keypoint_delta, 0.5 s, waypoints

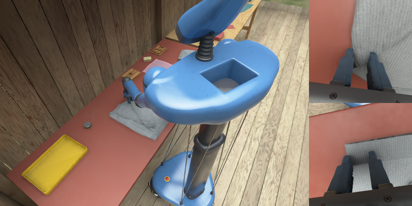R 60 1233 1007, 0 100 0, -54 0 -84, 29. L -252 1239 1199, 0 100 0, -41 0 -91, 26. Base. Camera 2055, -2 73 69, 100 3 0

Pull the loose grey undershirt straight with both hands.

R500502501 L500503500499501495502501503 B500500500
